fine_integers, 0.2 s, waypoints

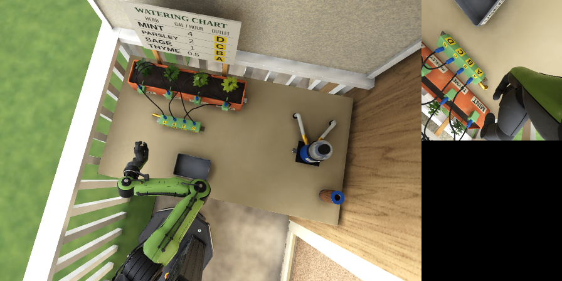R 405 -487 172, 58 -81 5, -6 -10 -99, 16, tips 17 25 106, 17 69 107, 6 44 74, -10 40 66. Base. Camera 49 -531 1234, 10 -12 -99, -82 -58 -1
40535,-48664,17190,-6945,18160,-19722,1633,1718,2502,10636,1716,6886,10723,623,4382,7380,-982,4009,6599,0,0,0

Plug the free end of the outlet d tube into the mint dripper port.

done
